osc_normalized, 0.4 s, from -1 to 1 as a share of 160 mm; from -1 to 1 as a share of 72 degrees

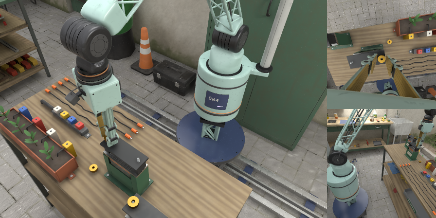R 793 -290 1056, 0 0 -100, -61 -79 0, 37. Base. Camera 1239 35 1695, -67 -21 -71, -30 95 0

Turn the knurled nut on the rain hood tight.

[0.000, 0.000, 0.000, 0.000, 0.000, 0.051, 0.82, 0.000, 0.000, 0.000]
